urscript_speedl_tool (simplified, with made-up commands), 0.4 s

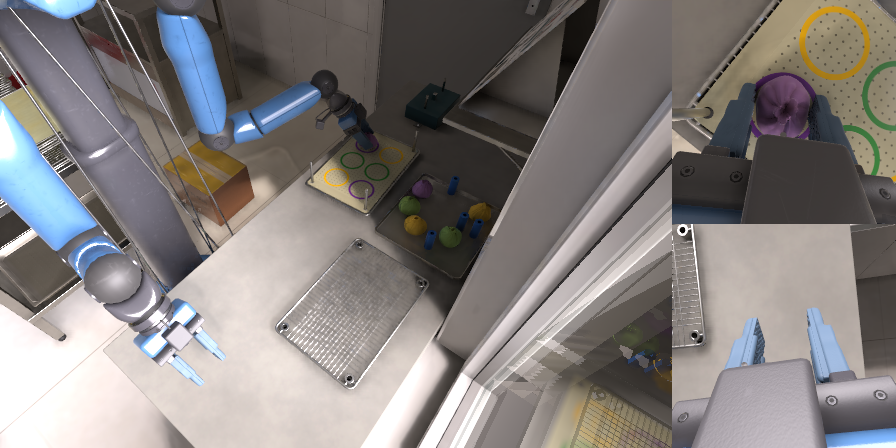R -233 702 226, 47 82 -32, -57 1 -82, 42. L 93 808 952, 58 82 -5, -9 0 -100, 51. Base. Camera 848, -1 79 61, 100 1 0

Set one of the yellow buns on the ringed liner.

right: speedl(in_tool([0.000, 0.000, 0.000, 0.00, 0.00, 0.00]), a=5)
right: rq_move(141)
left: speedl(in_tool([-0.001, 0.000, 0.000, 0.00, 0.00, 0.00]), a=5)
left: rq_move(70)
set_base([0.000, 0.000, 0.000])
